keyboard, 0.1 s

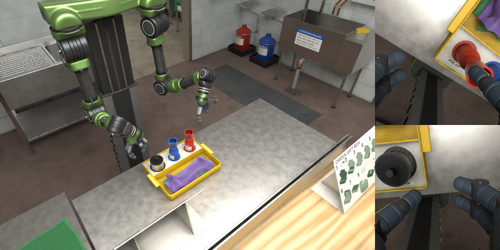R -281 989 938, 0 100 0, -80 0 -60, 36, tips 0 -27 146, 12 26 147, -12 26 147. L 60 958 1196, 0 100 0, -39 0 -92, 71, tips 0 45 146, 12 -44 147, -12 -44 147. Base. Camera 1216, -2 65 76, 100 3 0

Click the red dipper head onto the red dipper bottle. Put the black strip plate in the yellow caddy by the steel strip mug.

esc
